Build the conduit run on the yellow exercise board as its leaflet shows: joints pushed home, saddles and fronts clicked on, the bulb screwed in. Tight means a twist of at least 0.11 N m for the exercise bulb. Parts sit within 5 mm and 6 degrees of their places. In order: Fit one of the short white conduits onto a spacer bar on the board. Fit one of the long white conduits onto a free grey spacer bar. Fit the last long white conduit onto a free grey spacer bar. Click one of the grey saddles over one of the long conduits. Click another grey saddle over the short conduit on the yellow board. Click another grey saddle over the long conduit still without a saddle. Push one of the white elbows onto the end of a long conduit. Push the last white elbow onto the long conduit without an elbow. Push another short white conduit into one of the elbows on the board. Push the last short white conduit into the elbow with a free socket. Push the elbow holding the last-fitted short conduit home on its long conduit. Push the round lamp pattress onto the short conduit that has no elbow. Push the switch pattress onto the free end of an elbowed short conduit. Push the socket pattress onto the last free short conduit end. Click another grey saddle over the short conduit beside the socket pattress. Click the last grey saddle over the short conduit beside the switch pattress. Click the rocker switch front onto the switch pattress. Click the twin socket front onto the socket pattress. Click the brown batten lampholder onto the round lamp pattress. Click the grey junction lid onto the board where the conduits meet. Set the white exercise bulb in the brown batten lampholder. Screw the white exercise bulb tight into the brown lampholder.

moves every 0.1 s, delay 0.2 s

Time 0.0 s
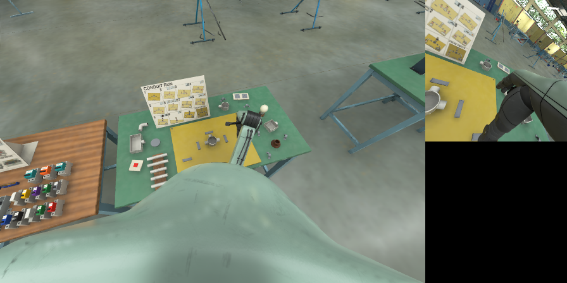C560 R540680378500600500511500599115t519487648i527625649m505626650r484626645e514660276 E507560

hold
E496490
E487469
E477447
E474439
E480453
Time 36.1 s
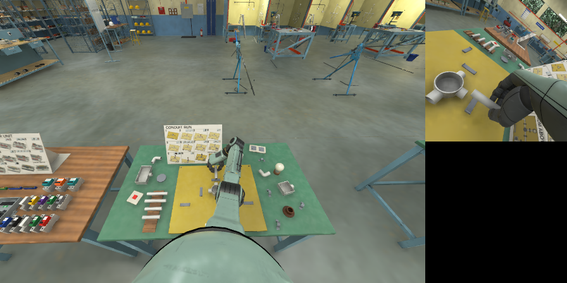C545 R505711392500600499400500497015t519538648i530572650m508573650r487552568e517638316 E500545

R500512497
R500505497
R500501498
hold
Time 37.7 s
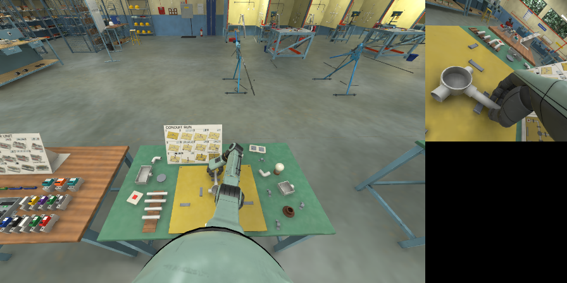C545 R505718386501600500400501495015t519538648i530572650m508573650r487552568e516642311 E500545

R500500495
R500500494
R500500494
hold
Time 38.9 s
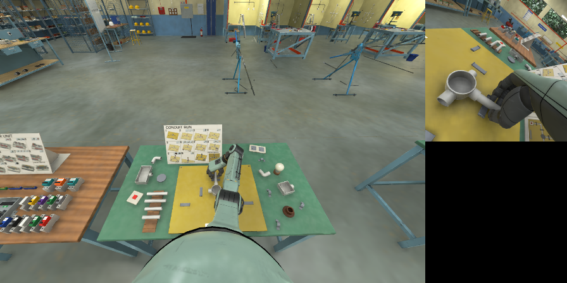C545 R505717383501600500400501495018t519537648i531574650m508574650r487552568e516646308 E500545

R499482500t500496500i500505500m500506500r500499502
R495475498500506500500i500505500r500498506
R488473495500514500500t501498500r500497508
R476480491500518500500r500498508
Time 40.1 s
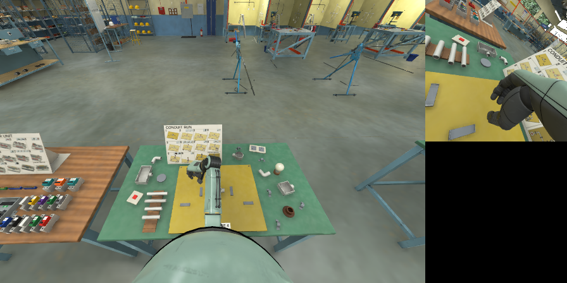C545 R467704369501600499423501564028t520533648i531580650m508580650r487548579e499666271 E500545

R454500483501522501500
R457500484500521501500
R458501484500521501500
R459502485501521500500
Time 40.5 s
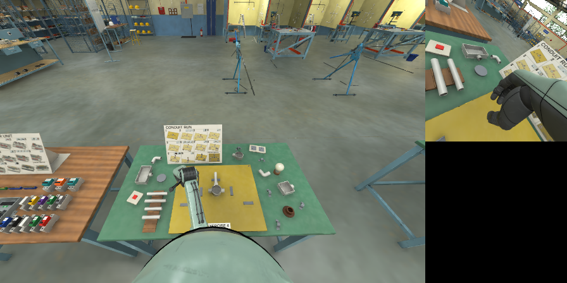C545 R447704362501600499450501587028t520533648i531580650m508580650r487548579e495668261 E500545

R460503486501520500500
R464507488500520501500
R469513489500521501500
R479516492500517500500
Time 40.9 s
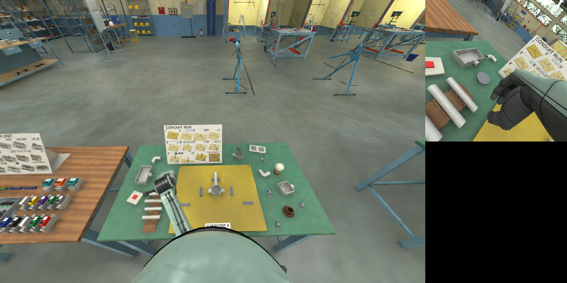C545 R430705356500600500480500598028t520533648i531580650m508580650r487548579e490668259 E500545

R491517497500509500500
R498513499
hold
R501501500500500501500
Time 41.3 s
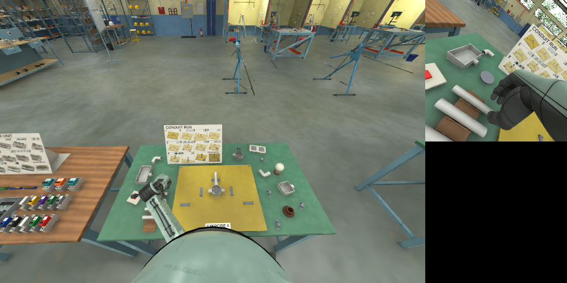C545 R424712353501600500496500600028t520533648i531580650m508580650r487548579e487667260 E500545

hold
hold
R499505500
R499513500500501500500
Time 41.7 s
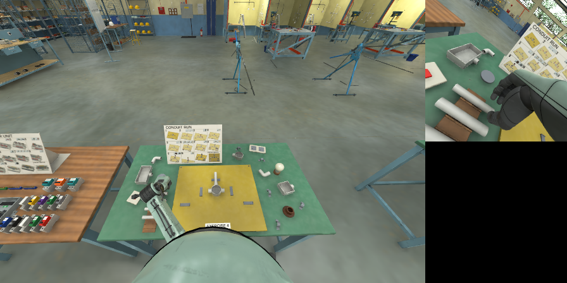C545 R424713353500600500496500600028t520533648i531580650m508580650r487548579e487667260 E500545

R499516500
R499515500
R500510500
R501504500
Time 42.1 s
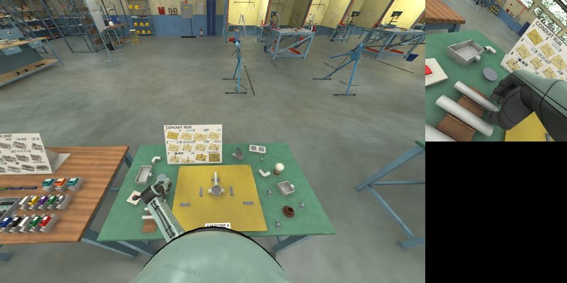C545 R423719353500600500497500600028t520533648i531580650m508580650r487548579e487667259 E500545

hold
hold
Rt500499501i500499500m500499500
Rt500502501i500496500m500496500
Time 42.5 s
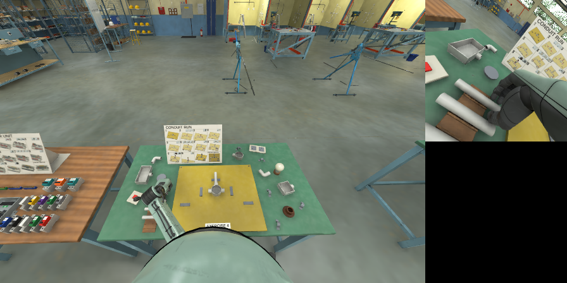C545 R424720353500600500497500600028t519532648i531579650m508580650r487548579e487668259 E500545

Rt500504500i500495500m500494500
Rt500506500i500495500m500494500
Rt500506500i500495500m500494500
Ri500497500m500494500
Rt500502499m500498499
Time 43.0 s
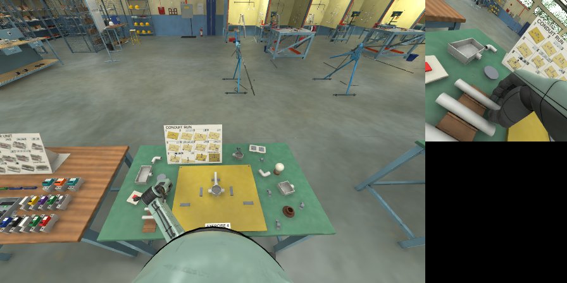C545 R424720353500600500497500600018t520537649i531574650m508574650r487548579e487668259 E500545

Rt500507498i499497499m500497498r500500499
Rt501511496i499495498m500496497r500500496
Rt501512496i499494498m500495497
Ri499494498m500493497r500500496
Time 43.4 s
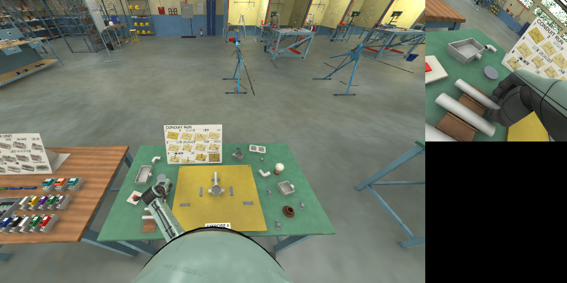C545 R424720353500600500497500600016t519538649i530573650m508573650r487548578e487668259 E500545

Rt501511497r500500497
Rr500500497
Rr500501497
hold
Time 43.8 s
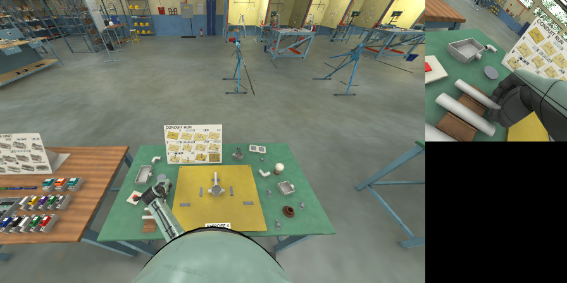C545 R424720353500600500497500600015t520538648i530573650m508573650r487548573e487668259 E500545

Rr500501497
hold
R499498500r500501497
R499492500
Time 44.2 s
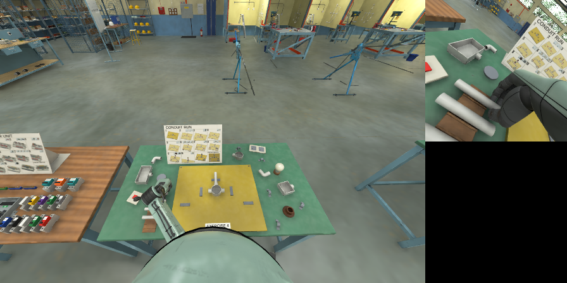C545 R424720353500600500497500600015t520538648i530573650m508573650r487550570e487668259 E500545

R500483500t501510498i500495499m499494498r500501498
R503472500t500508498i500496499m499495498r500501499
R507461500
R520464501t500509498
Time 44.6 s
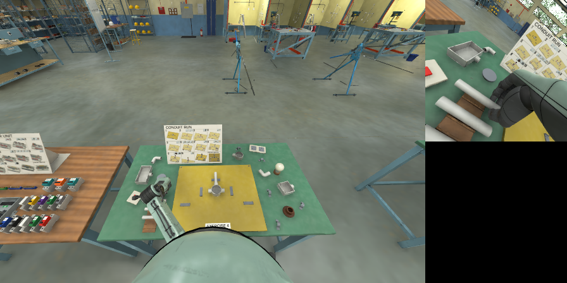C545 R424712353500600500497500600015t520538649i531572650m508572650r487551568e487667259 E500545

R539476502t501510497m500495498
R552489502t501512497i499495498m500494498
R555495502
R555498502
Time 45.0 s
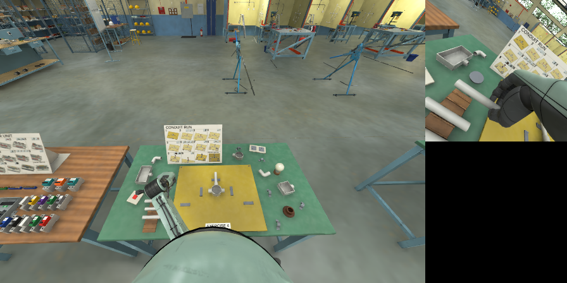C545 R439701354499600500497500600015t520538648i531573650m508572650r487551567e492669256 E500545

R555499502
R554500502
R554501502
R555501501
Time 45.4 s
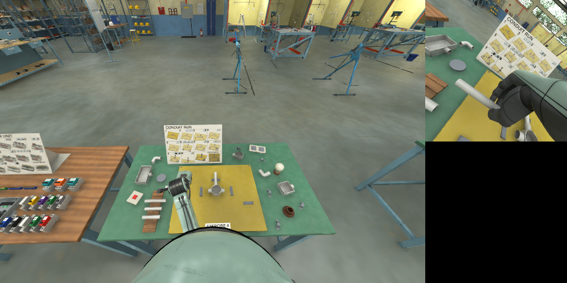C545 R463700355499600500497500600015t520538649i531573650m508572650r487551567e499670249 E500545

R555500501
R554500502
R554499503
R554500502
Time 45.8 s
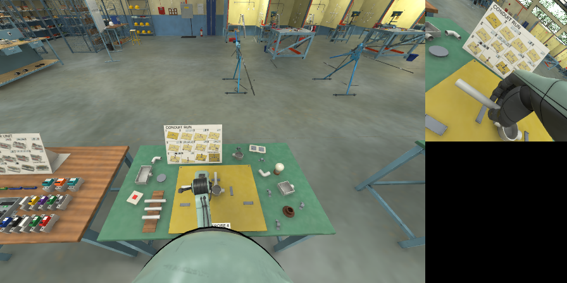C545 R488701356499600500497500600015t520538649i531573650m508572650r487551567e501670245 E500545

R555500502
R555500502
R554500502
R554501502
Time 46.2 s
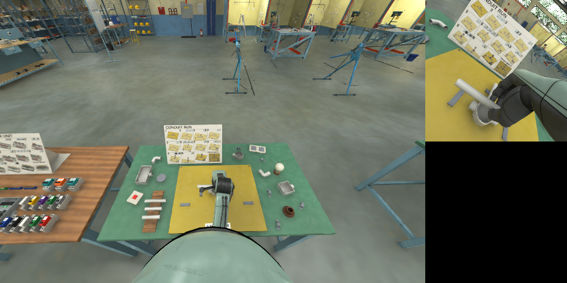C545 R512700357499600500497500600015t520538649i531573650m508572650r487551567e502670247 E500545

R554501502
R554506502
R553512502
R544521501
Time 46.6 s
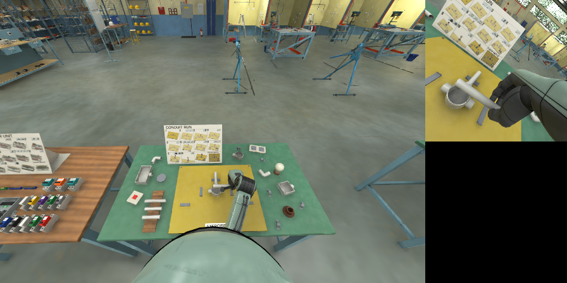C545 R536702358499600500497500600015t520538649i531573650m508572650r487551567e506669254 E500545

R531531501
R515531500
R501523500
R496513500
